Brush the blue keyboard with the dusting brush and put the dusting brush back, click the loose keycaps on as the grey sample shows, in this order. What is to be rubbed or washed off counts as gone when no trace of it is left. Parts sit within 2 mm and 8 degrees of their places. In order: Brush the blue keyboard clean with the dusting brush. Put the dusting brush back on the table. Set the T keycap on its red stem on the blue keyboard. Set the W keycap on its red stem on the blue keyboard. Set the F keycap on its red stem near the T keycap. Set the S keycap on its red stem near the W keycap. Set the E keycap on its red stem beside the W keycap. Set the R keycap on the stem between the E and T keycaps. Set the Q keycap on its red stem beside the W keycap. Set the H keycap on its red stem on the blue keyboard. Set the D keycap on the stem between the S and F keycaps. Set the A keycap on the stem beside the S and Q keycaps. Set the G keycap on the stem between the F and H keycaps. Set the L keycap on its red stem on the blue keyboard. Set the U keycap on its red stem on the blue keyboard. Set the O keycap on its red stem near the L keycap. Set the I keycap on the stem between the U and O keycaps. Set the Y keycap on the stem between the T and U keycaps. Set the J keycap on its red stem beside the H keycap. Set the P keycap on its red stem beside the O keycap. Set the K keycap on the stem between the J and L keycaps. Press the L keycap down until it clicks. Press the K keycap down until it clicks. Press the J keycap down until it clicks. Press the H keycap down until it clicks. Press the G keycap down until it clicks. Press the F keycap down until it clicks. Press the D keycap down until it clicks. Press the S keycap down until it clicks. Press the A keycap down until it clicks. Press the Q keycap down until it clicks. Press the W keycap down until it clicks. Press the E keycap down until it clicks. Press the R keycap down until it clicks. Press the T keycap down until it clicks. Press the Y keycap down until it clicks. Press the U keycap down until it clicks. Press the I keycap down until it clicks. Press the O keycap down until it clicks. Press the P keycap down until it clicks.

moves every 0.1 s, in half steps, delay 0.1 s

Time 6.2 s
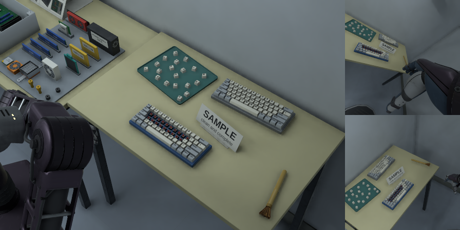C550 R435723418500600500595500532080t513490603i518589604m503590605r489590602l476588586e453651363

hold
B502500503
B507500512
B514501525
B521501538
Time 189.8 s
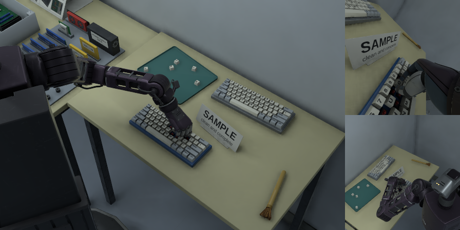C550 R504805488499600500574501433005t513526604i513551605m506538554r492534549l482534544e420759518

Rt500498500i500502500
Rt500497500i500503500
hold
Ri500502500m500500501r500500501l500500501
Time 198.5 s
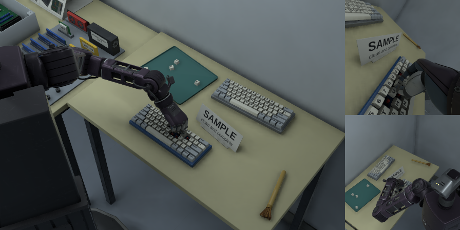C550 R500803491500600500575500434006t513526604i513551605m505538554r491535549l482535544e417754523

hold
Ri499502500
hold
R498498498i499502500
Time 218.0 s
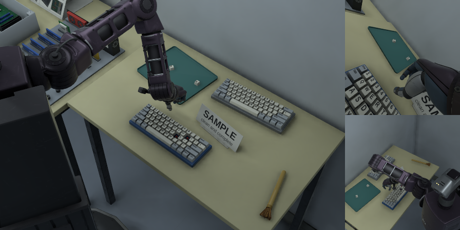C550 R495798518499600499539501592012t513522605i512557605m505537559r492534552l482532548e470699525

R497498643502450498500m500500502r500500502l500500501e458506528
R499496645502450498500l501500501e445532535
R497498643502452500500m500500502
R495502643502452500500r500500501e442584525
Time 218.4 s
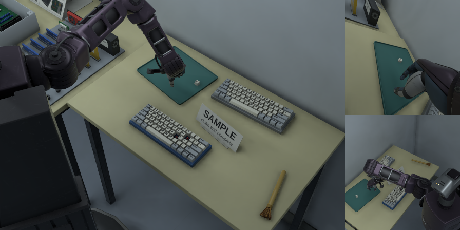C550 R495798551500600499501501600012t513522605i512557605m506537561r492534555l482532549e457702533

R496508625502458500500e453606514
R491520601500464500500e476608496
R494520567502476500500e504580484
R497516532502488500500e511552485
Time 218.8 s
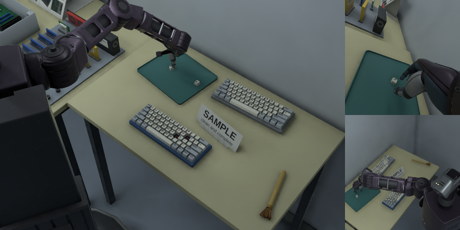C550 R494801575500600499474501596012t513522605i512557605m506537562r492534555l482532550e452721534

R499508508502496500500e509528491
R500502500e506514495
R500500498
hold
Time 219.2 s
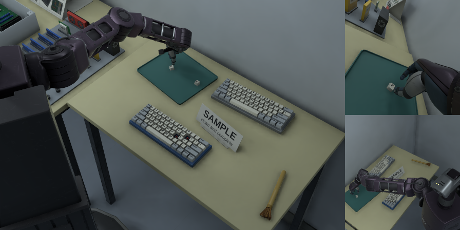C550 R493802577500600499470501595012t513522605i512557605m506537562r492534555l482532550e452724533

hold
hold
hold
R500498496
R500496496
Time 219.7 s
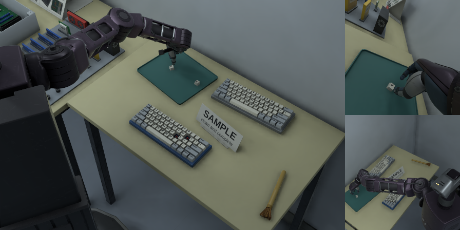C550 R494803577500600499470501595012t513522605i512557605m506537562r492534555l482532550e452724533

hold
hold
hold
R498512496
R496524496e501536488
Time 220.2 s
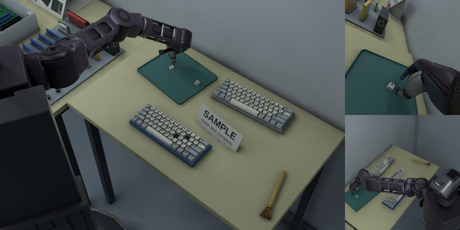C550 R494803577500600499470501595012t513522605i512557605m506537562r492534555l482532550e452724533

R496534496e500548482
R496536496e502548480
R496530496e506538481
R498520496e505528486
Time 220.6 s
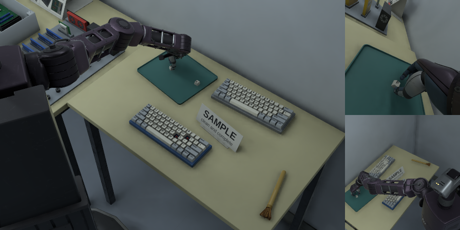C550 R493810577500600499470501595012t513522605i512557605m506537562r492534555l482532550e452733529

hold
R498502498
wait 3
Rt499505500i500496500
hold
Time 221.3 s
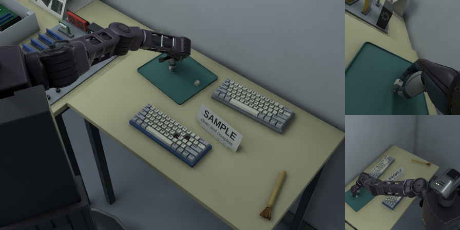C550 R493811577500600499470501595012t513522605i512557605m506537562r492534555l482532550e452735529

Rt500505500i501496500
Rt500501500i500499500
Rt501505498i501495499m500500499r500500499
Rt501508498i501493498m500500497r500500497l500500498
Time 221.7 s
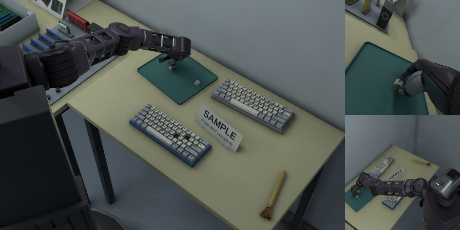C550 R493811577500600499470501596005t512527605i513553605m506537562r492534555l482532550e452735529

R498494498
R498488498m500500497l500500498
R497474494500502500500m500500497r500500498l501500498
R499456490r500500498
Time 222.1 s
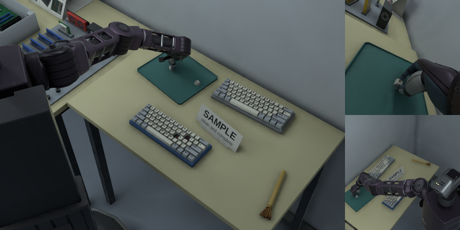C550 R493810577500600499470501596003t513528604i513552605m506537559r492534553l482533548e452734529

R502432478500506500500i501493498m500500497r500500498l500500498
R504412459500512500500e469426537
R510408435500520500500m500500498r500501498l500501499e483396534
R514424408500528500500e508376519
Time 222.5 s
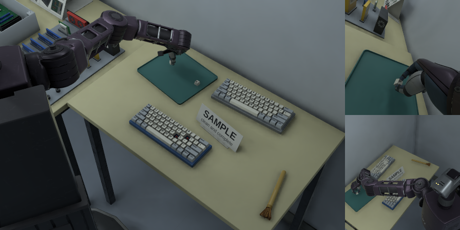C550 R494796571500600500477500597003t513528604i513552605m506537555r492533550l482533545e445719537

R517450382500536500500
R517476364498542502500
R519494356498544502500i501494498m500501499r500501499l500501499
R520500353498544500500
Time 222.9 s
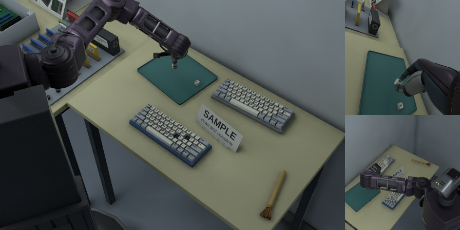C550 R497787552500600501498499600003t513528604i513552605m506537555r492534549l482534545e447707538

R522500349498546500500
R524500347498546500500
R522500351498546502500
R520502351498546502500
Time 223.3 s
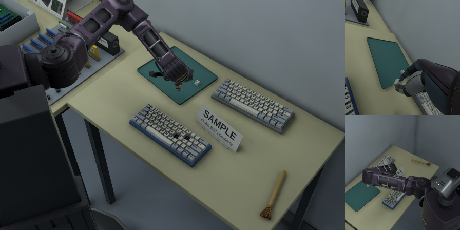C550 R502787519500600500532500595004t513528604i513552605m506538554r492535548l482534544e459708532

R519516362498544500500
R516536372498540500500
R512552396500532500500
R509560427500522500500
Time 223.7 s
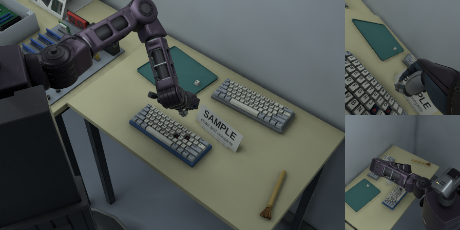C550 R506791495500600500556500583004t513528604i513552605m506538554r492535548l482534544e473708522

R506554457498514500500
R502536480e557470426
R497516494
R494508497
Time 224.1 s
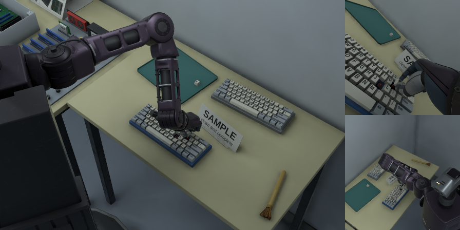C550 R508801485500600500565500576004t513528604i513552605m506538554r492535548l482534544e488706505

hold
hold
hold
hold
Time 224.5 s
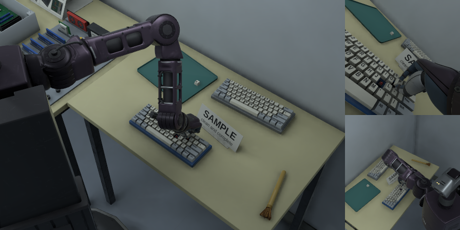C550 R507802484499600500565501576004t513528604i513552605m506538554r492535548l482534544e488706504

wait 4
R498500502
R496500504
hold
Re516484474
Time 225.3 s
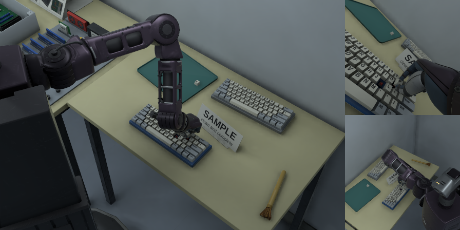C550 R507802485499600499565501576004t513528604i513552605m506538554r492535548l482534544e488706505

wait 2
R498500500500502500500
R500502498
R500506498500504500500e510498483
R500506498e512498479
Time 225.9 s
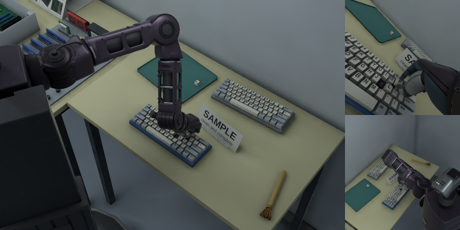C550 R507803485499600499566501575004t513528604i513552605m506538554r492535548l482534544e488706504

R498506500e510496483
R498504500
hold
hold
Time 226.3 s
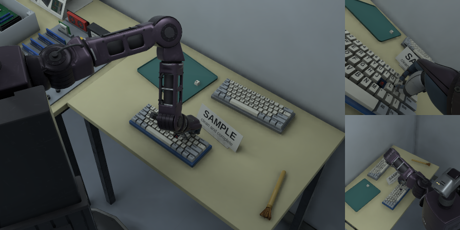C550 R507804485499600499567501575004t513528604i513552605m506538554r492535548l482534544e490705501

hold
Rt500503499i500497499
Rt501500500i500499500
Rt500498500i500502500
Rt500497500i500503500
hold
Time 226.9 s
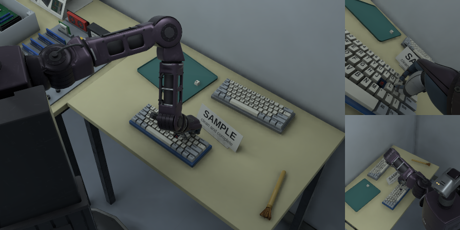C550 R507804485499600499567501575006t513526605i513553605m506538554r492535548l482534544e490705501

Rt500496500m500500501r500500501l500500501
Rm500499504r500499504
Rt500498500m500499506l501498503
R498496500m500499506
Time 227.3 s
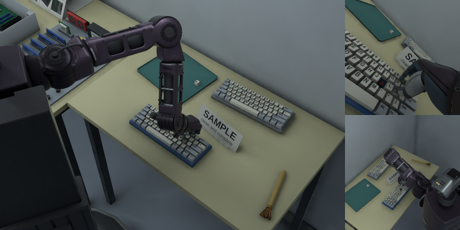C550 R507804485499600499567501575011t513523605i513555605m506537556r492534551l482534545e490705501

R498488502m500499503r500500503l500498503
R499470510i499501500m499500502r500500502e490484521
R500446524m499500502
R504430548r500500501l500500501
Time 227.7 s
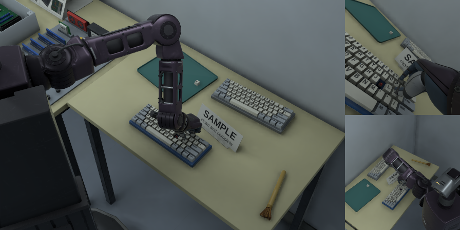C550 R508801485499600499566501575011t513522605i513556605m506536561r492534554l482532548e488704504

R509426573e437452578
R513440601502502500500
R515464621l500501501
R518482633500504498500
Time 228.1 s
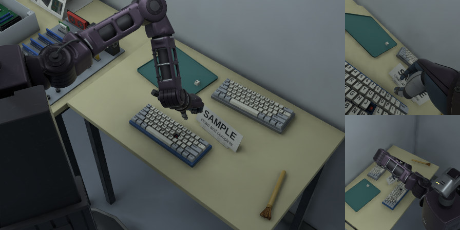C550 R509788498499600500567501574011t513522605i512557605m505536562r492534555l482532549e477695518

R519494639
R519498641
R519502641500502500500
R518516633
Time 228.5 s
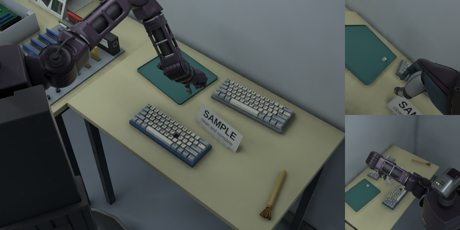C550 R514787525499600499568501573011t513522605i512557605m505536562r492534555l482533550e466690526

R517536617502502500500
R515556591502502498500
R510568565
R506560540
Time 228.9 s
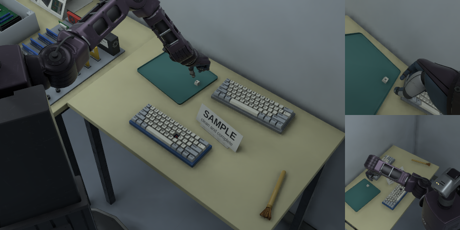C550 R517793549499600500569501572011t513522605i512557605m505536562r492534555l482533550e464695529

R501540516e492554505
R500520502e487536507
Re490520505
hold
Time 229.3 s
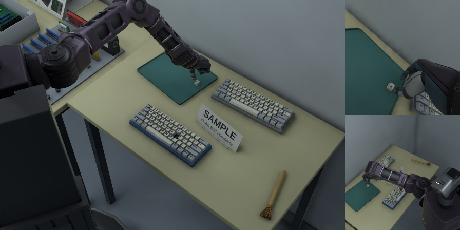C550 R518802555500600500569500572011t513522605i512557605m505536562r492534555l482533550e463706530

R498498498
hold
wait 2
R498498496
hold
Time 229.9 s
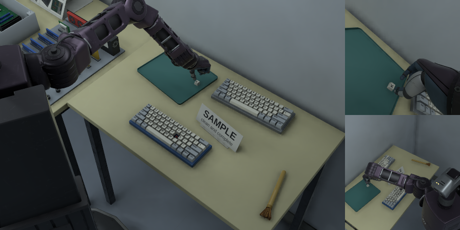C550 R518802555500600500569500572011t513522605i512557605m505536562r492534555l482533550e463707530

hold
hold
R498510498500498500500e500520500
R498524498500494500500e494538501
R498534500500494500500e482558504
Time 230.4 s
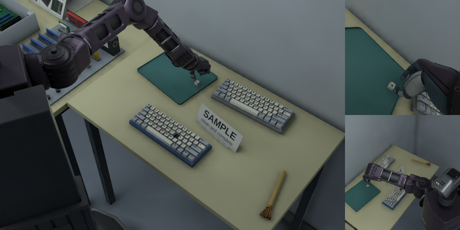C550 R518805554500600500568500573011t513522605i512557605m505536562r492534555l482533550e462710530

R496536500500496500500e482558502
R496530500500498500500e484550499
R496520498e494532497
Re496518498
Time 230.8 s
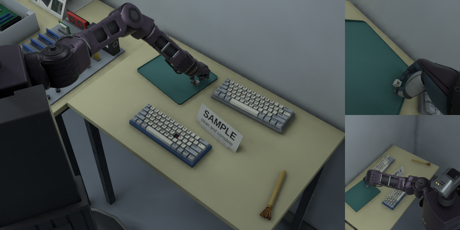C550 R518810555500600500567501575011t513522605i512557605m505536562r492534555l482533550e459718531

hold
hold
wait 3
Rt500505500i500496500
hold
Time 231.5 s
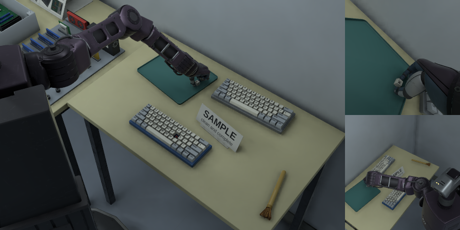C550 R518811555500600500567500575010t513523605i512556605m505536562r492534555l482533550e458720531

Rt500505500i500496500
Rt500501500i500499500
Rt501505499i501495499m500501499
Rt500507498i501493498m500500497r500500497l501500498
R498496498
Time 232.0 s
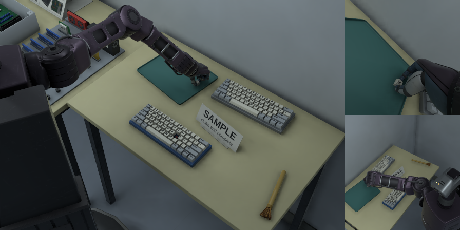C550 R518811555500600500567500575004t513527605i513553605m505536562r492534555l482533550e458720531

R500490498t500507498i501493498m500500497l501500498e496500502
R498476496t501507498m500500497r499500498l500500498e487496509
R495460492500504500500r499500498l500500498e477484516
R492438483500512500500m500500497r500500498l500500498e466468523
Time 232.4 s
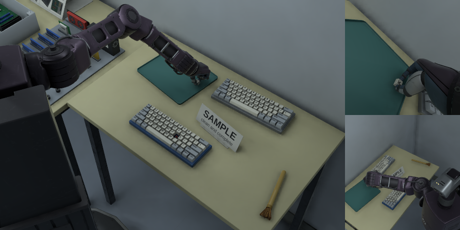C550 R518808554500600500567500575003t513528604i513552605m505536558r492534551l482533547e455718533

R489416467500520500500
R483410447500534500500r500501498l500501499
R477420424500548500500m500501499l500501499
R471442400500564500500
